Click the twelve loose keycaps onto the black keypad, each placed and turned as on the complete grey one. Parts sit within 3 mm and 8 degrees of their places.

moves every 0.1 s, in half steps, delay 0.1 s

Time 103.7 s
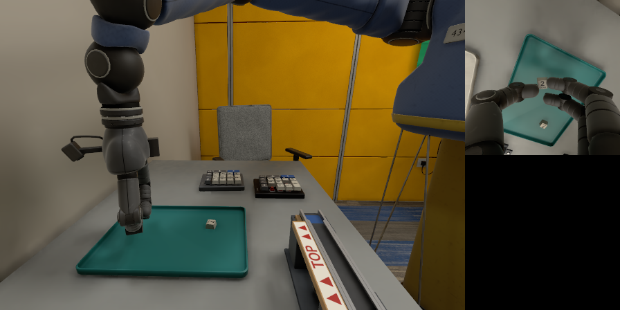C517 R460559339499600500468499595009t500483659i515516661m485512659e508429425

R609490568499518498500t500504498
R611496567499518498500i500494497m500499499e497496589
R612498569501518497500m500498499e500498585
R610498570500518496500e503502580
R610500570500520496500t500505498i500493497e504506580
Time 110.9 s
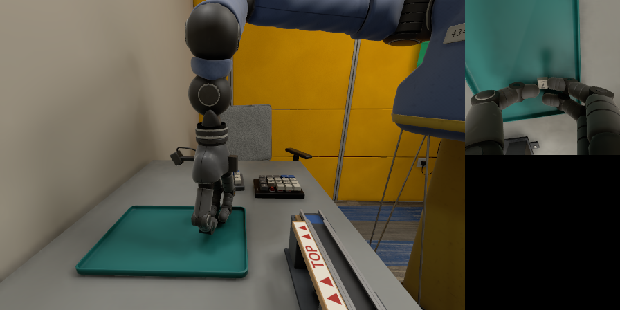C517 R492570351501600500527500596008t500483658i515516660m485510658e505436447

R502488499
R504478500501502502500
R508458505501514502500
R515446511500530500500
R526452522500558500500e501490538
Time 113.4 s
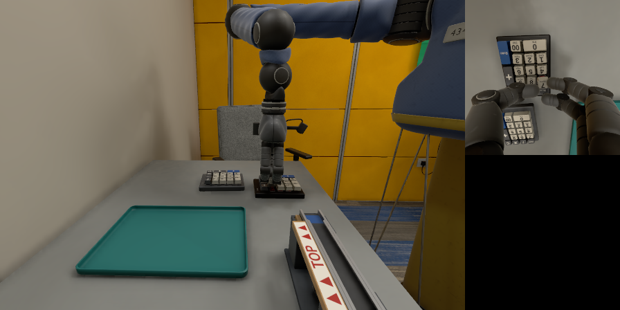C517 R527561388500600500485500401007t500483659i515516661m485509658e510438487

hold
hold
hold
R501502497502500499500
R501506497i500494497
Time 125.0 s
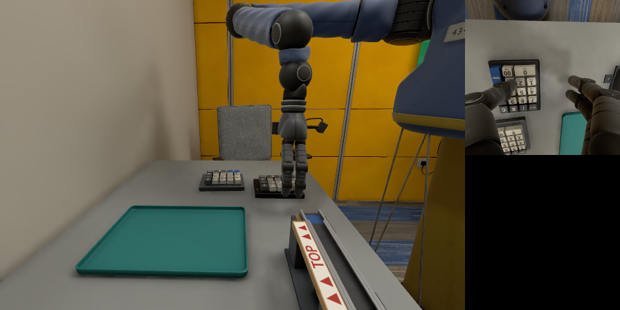C517 R538560383499600491489491401095t500441675i515558678m485558678e510438488

R500496500491506499500
R497472497489512500500t500499502e514494544
R497468480490510502500e507486519
R502480461
R504502466
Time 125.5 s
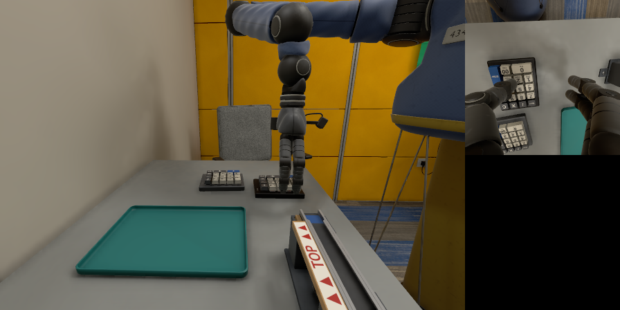C517 R537556380499599489484489402096t500440677i515558678m485558678e511435487

R501518487t500500499
R499530498
R501536502
R502530499
hold
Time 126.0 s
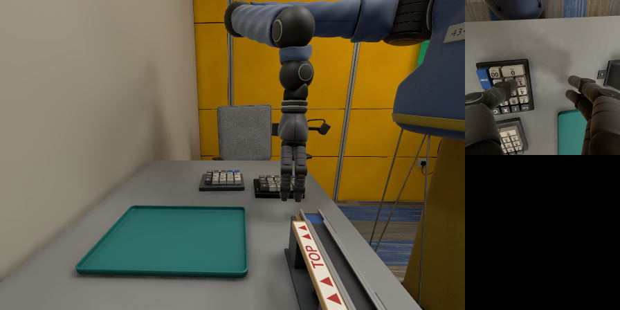C517 R537560378499600491483491402094t500441675i515558678m485558678e509438481

Rt500498502
R502524499
Rt500499503
R504518500
R504494500
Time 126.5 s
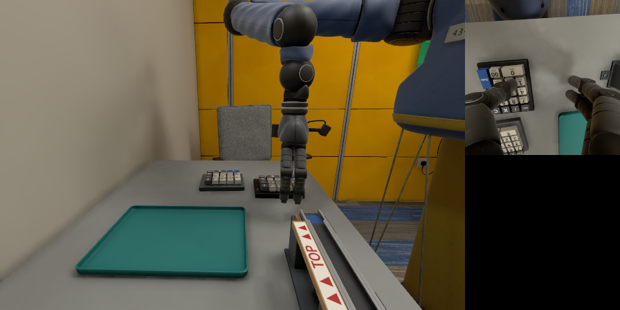C517 R537560377499600494483494402095t500441676i515558678m485558678e508437479

R503472497t500498502e513492546
R503470480e507488523
R505480462e498494488
R505500468t500501499
R503514486
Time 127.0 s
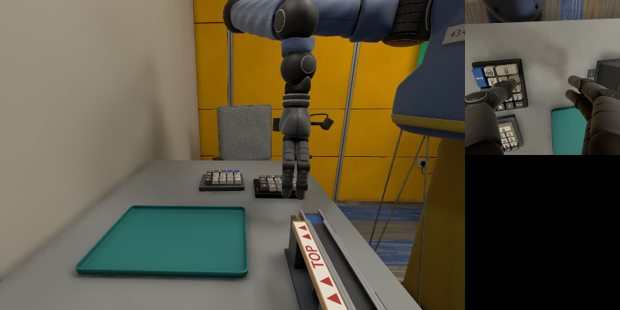C517 R537556372499599489484489402097t500439678i515558678m485558678e509435479

R499514498
R498508501498502501500t500500499
R498502501500508500500
R496504500500514500500
R497518499
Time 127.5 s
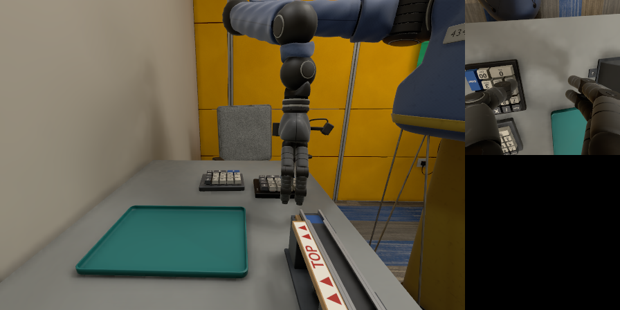C517 R536559372498599488480488403095t500440677i515558678m485558678e508437478

R500530500
R502530499498502501500
R504522499494500502500
R507496497492492501500t500499502
R515472499490486502500e509488535
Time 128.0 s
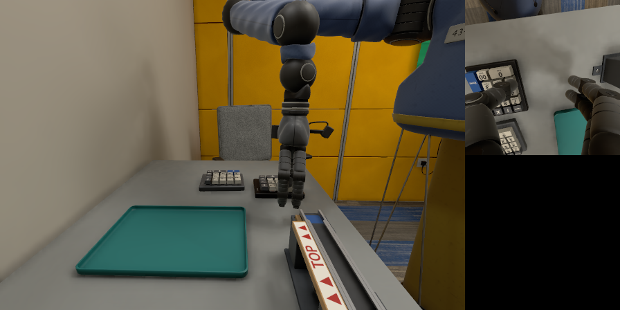C517 R536560372499600493477493403095t500441675i515558678m485558678e507438475

R531468508490488502500
R547480517
R535502513
R513516501
R503532497
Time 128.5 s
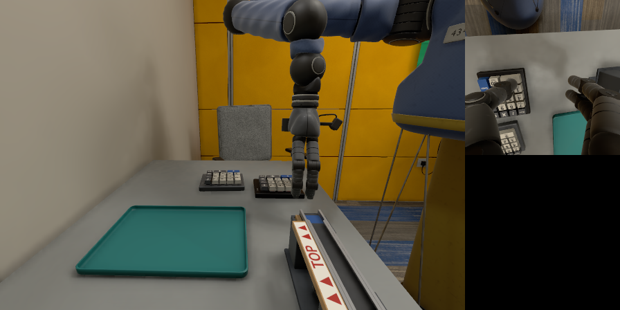C517 R542557374499599488484488402096t500440677i515558678m485558678e508436479

R502538499
R502532499
R502524499
R502498499t500499501e508502531
R502472506490500502500e511488547
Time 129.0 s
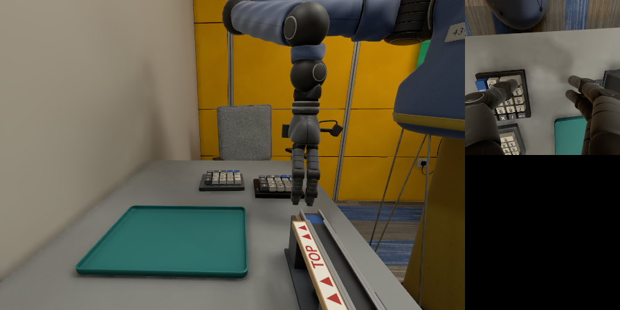C517 R542560374499600493484493402094t500441676i515558678m485558678e507438475

R505468530t500499500e517492575
R508480555e522500588
R505502543
R503516514
R501532497
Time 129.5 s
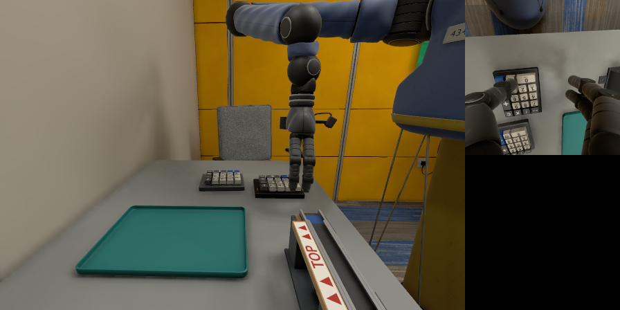C517 R543557383499599488484488402096t500440677i515558678m485558678e511436488

R500538496
R502530499
R502522499t500501501
R502496499
R501472504t500500502e515490550
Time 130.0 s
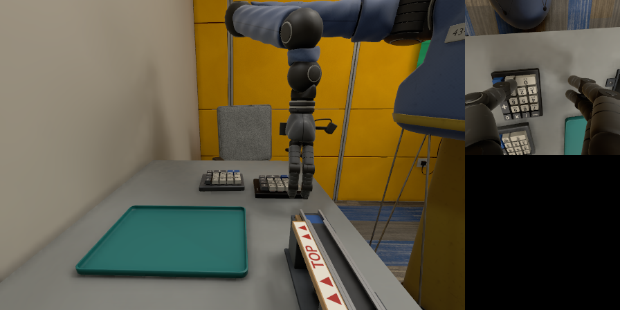C517 R543560383499600493483493402095t500440676i515558678m485558678e509438484

R494468524e522486569
R489480538e525494576
R491500527
R499518509t500500499
R501530497
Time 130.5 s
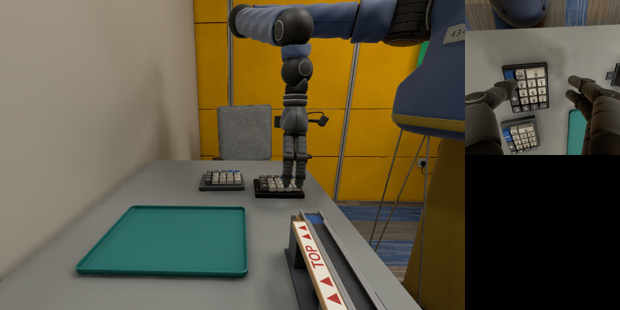C517 R540558388499599488484488402096t500440677i515558678m485558678e513437495

R501538497
R501530497
hold
Rt500499502
hold
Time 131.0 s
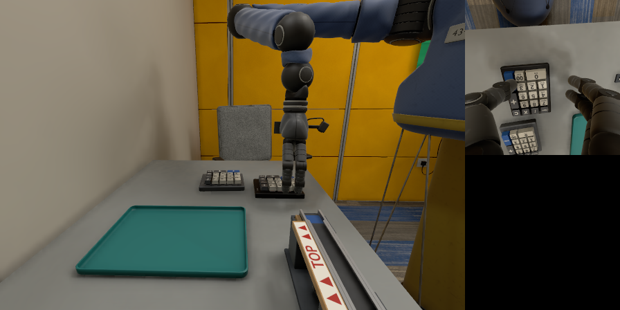C517 R540560388499600493483493402095t500440675i515558678m485558678e511438490

R502518499t500500503
R502494499t500499503
R502466499e519490551
R499448503492498501500e518472542
R495438504498500501500e514462525
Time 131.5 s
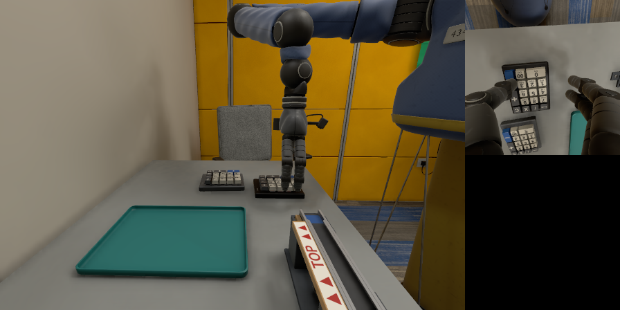C517 R540556388499600491483491402096t500440678i515558678m485558678e512436492

R482432509504500500500t500500499e513456517
R461424517508500499500e516448520
R442424528510500498500
R432430534510500498500t500500499e522452530
R436444535510500498500e522438519
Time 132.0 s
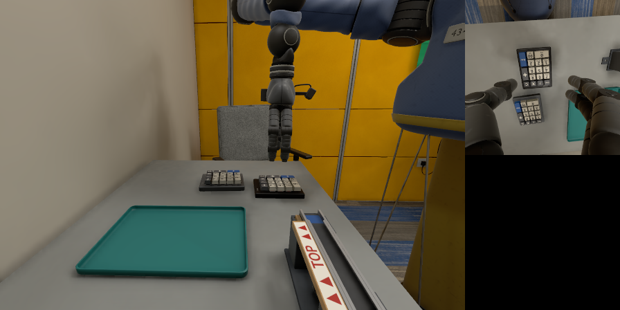C517 R530538394500600496484496401096t500440677i515558678m485558678e516423498

R448458526e522430509
R473474512504500500500e515450499
hold
R502498499
hold
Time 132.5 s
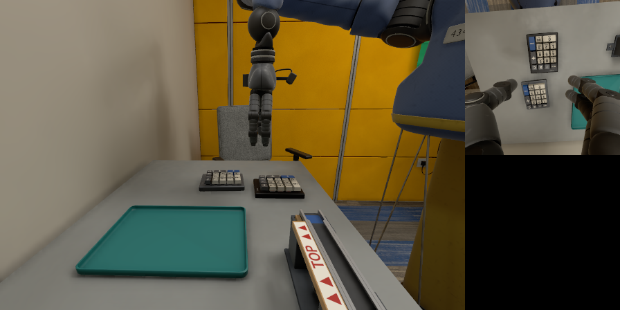C517 R520531398501600500483500401096t500440676i515558678m485558678e520410500

hold
hold
hold
hold
hold
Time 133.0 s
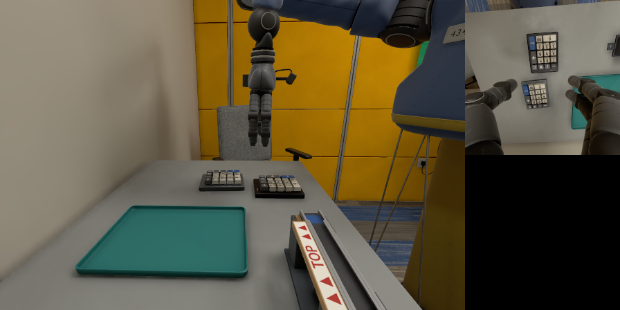C517 R520531399501600500483500401096t500440676i515558678m485558678e520410500

hold
hold
hold
hold
hold
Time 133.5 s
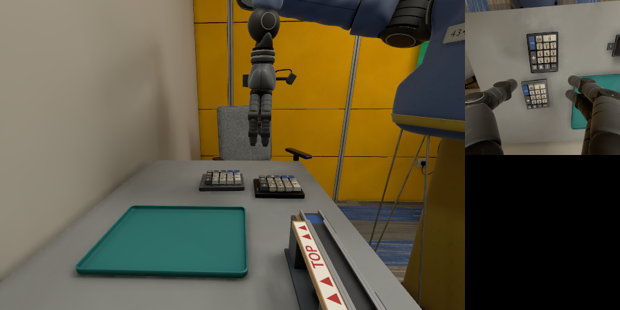C517 R520531399501600500483500401096t500440676i515558678m485558678e520410500

done
